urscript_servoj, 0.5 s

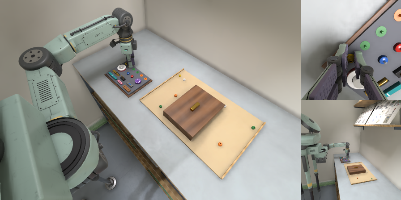R joints -92 97 87 88 -97 -93 42, 606 415 40, 0 0 -100, -62 -78 0, 10. Torso joints 593. Base. Camera 330 -181 587, 32 48 -81, 81 -59 -3
servoj([-1.6038, 1.6974, 1.5140, 1.5313, -1.6988, -1.6314, 0.7383])
rq_move(233)
set_torso([0.593])
set_base([0.000, 0.000, 0.0000])

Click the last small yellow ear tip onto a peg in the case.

servoj([-1.6022, 1.7047, 1.5039, 1.5272, -1.7056, -1.6422, 0.7389])
rq_move(201)
